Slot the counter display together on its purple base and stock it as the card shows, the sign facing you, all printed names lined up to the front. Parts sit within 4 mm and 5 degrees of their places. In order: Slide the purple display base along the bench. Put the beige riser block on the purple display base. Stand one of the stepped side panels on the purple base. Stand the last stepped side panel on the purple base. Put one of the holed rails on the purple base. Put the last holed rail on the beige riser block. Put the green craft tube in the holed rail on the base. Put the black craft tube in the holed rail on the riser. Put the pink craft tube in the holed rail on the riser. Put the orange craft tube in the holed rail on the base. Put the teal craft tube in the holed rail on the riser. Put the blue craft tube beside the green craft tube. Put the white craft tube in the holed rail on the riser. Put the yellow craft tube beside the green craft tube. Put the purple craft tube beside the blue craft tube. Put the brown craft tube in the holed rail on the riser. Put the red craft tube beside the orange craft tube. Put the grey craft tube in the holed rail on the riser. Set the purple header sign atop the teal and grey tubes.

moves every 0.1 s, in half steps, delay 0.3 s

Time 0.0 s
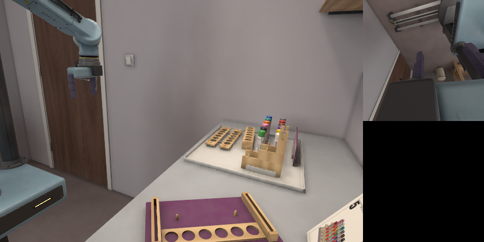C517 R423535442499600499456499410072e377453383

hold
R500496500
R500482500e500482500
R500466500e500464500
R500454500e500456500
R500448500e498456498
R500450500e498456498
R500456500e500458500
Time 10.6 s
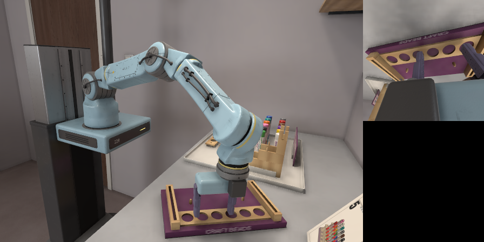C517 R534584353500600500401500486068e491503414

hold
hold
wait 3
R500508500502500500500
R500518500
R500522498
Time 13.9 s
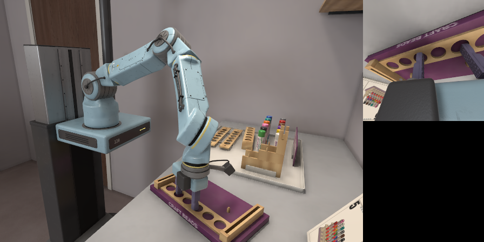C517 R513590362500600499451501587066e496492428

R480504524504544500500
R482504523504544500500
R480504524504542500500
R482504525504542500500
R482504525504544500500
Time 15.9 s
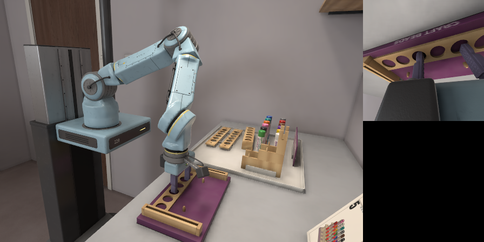C517 R502590380500600500551500586066e503489445

hold
R500496504
R500488504
R502472504
R509462507502494500487
R531468534502482498500
R555486562502468498500
R566492575500464498500
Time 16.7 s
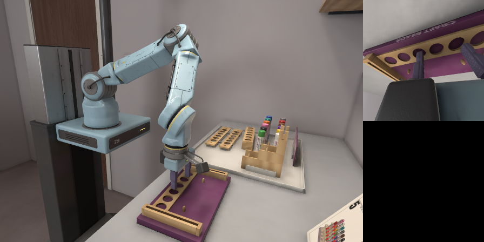C517 R502586380500600500550500587068e503487446

R568492579500462498500
R568490579500462498500
R568492579502464500500
R570492579502464498500
R568490577502464498500
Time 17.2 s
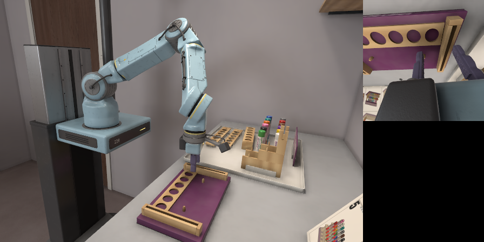C517 R517582398502600500522499597053e503480458

R566490579500464498500
R568492577500464498500
R568492579502462498500e504504548
R566492577502464498500
R566492577500464498500
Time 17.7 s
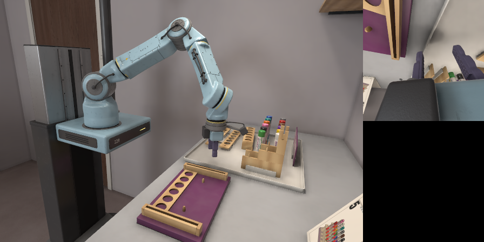C517 R536580420503600502488498599053e504478473

R566492577500464498500
R568492579502464498500
R568492579502464498500
R566492577500464498500
R566490577500464498500
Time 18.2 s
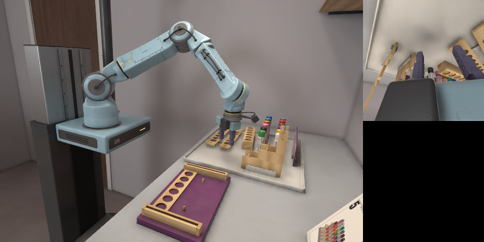C517 R555577441503600504454498589053e505479485

R568490579502464498500
R568492577502464496500
R566492577502464496500
R566492577500464498500
R564492573500466498500
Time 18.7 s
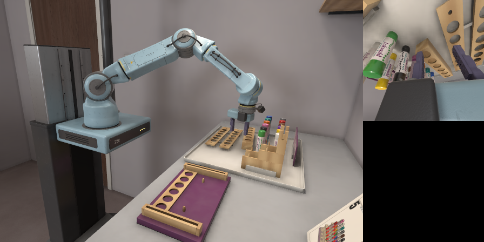C517 R574575463503600506426498567053e507485492

R557494568502468498500
R542494551502476498500
R529496532500484498500
R513498515
hold
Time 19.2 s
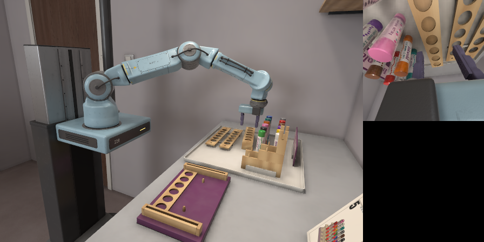C517 R591573483503600508408499540053e512497494

R500500500
hold
hold
hold
hold
R500512502
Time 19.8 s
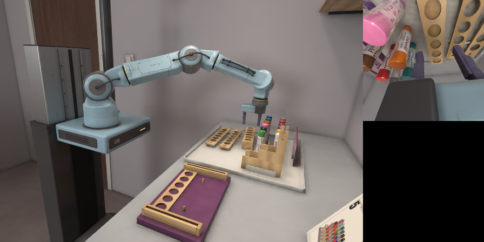C517 R593572486503600508407500536053e513502494

R498526506
R499544508
R498554506
R498556504
R496548502502500500500
R496534502
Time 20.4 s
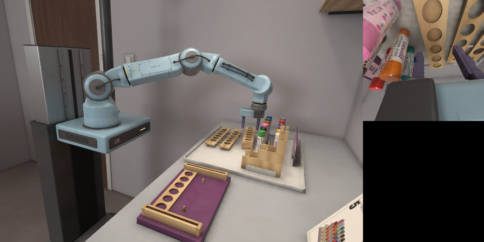C517 R593580487503600508407500536053e514504495

R500516500
R500506500
hold
R500500500500500500460
R500500500500500500460
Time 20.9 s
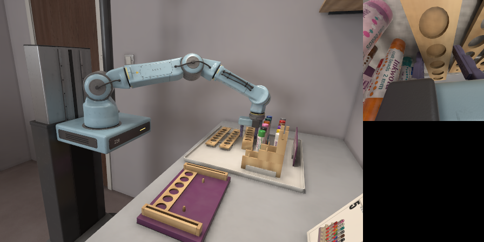C517 R593589487503600509407500536053e515509495

R500500500500500500460
R500500500500500500460
R500500500500500500490
R500500500500500500490
R500500500500500500490
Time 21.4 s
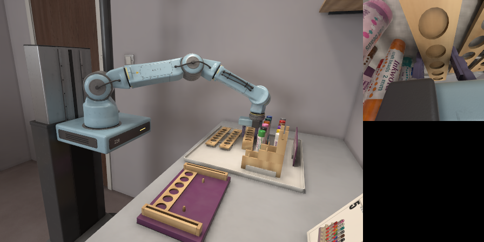C517 R593589487503600509407500536044e515510495

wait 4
R500494500
R498486500
R498472500
R494464502
R484462505
R474470502
R462480469
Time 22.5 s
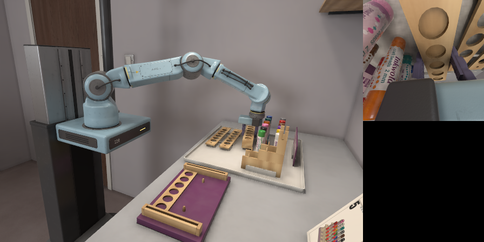C517 R592586487503600509407500536044e515507495

R450488428
R445490406e486448469
R445490406500502502500
R447490408
R447490408
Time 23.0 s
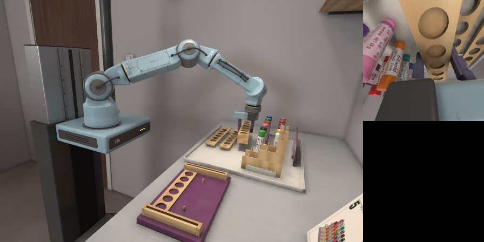C517 R584579480503600509407500536044e511494495

R447492410
R445492410498502500500
R445492408
R447490408500502500500
R447492408
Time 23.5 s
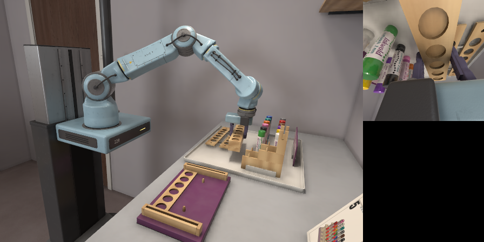C517 R569577455503600509407499536044e506482483

R447492410500502502500
R447492410
R447490410500502500500
R445490410
R445494408500502500500
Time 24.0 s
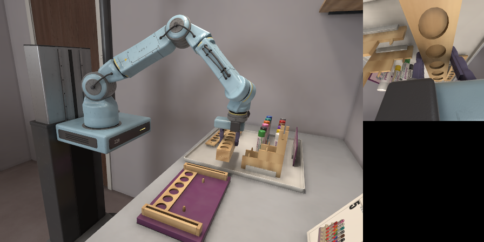C517 R553575429503600509407500538044e502476468

R447498410
R447500410500502500500
R447506410
R445512408
R447518412500502502500
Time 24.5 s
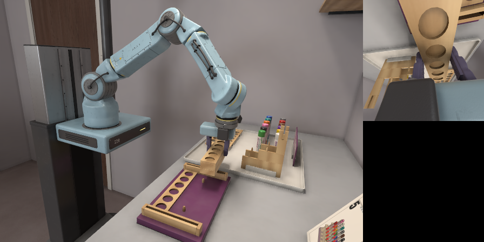C517 R538574404504600509408500539044e496473451

R452518417
R465516440
R477508464
R489502483
hold
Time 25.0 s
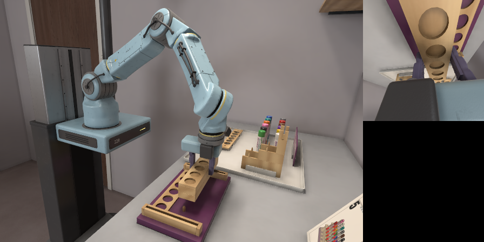C517 R524577380503600509409499540044e491478433

hold
hold
hold
hold
hold
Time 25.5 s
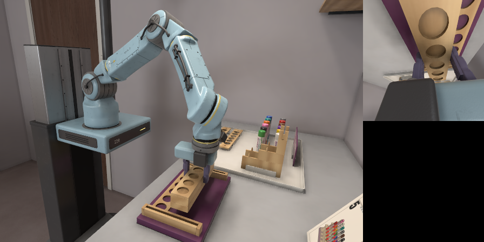C517 R521579375503600509409499541044e490480430

R500512500500502500500
R500524498500504500500
R500528498500504500500
R498522498
R498518500
R500516500
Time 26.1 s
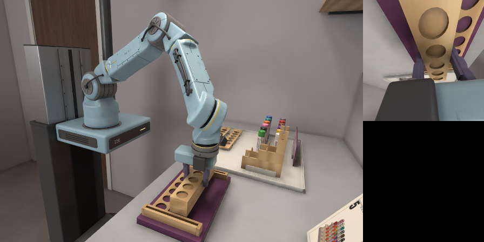C517 R521582374503600509409499542044e491482429

R500510500
hold
hold
R500504500500500500514
R500504500500500500509
hold
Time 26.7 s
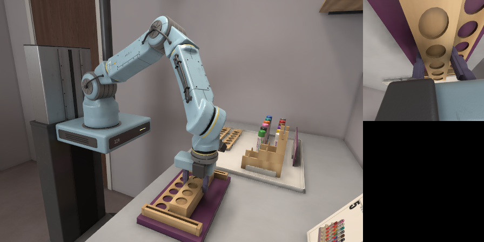C517 R521586374503600509410499543044e492484428

hold
hold
hold
R502496498
R504488498
R504468498
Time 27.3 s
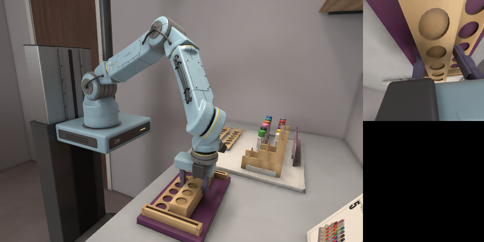C517 R521586374503600509410499543053e492484428

R504450504500498500469
R513454519498484498500
R527470538498470498500
R538480551498466500500
R542482555498466500500
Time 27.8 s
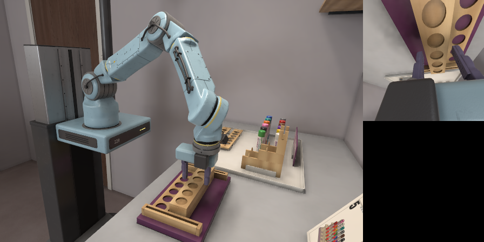C517 R522578375503600509409500541047e490481429

R538486551498466500500
R531492544498466500500
R527496536498466498500e508494523
R522498530498464498500
R522498530498464500500
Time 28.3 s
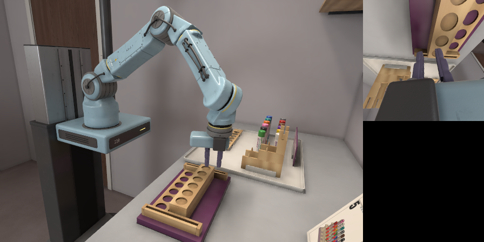C517 R532573388501600507400501509022e492475438

R525500532498464500500
R527500538498466498500
R529502542498466498500
R531502542496466498500
R533502542496464498500
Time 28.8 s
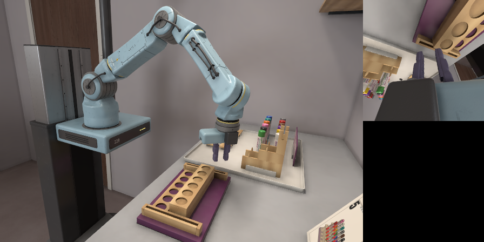C517 R538573397500600506403502475022e493474443

R533502544498464500500
R531502544498464500500
R531504544498466498500
R531502544498464498500
R533502544498464500500
